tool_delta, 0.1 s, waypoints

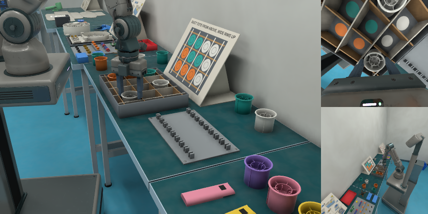R -106 414 987, 0 100 0, 91 0 -41, 62. Base. Camera 1236, 0 43 90, 100 1 0

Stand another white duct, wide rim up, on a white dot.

R500500501500500499514 B500500500
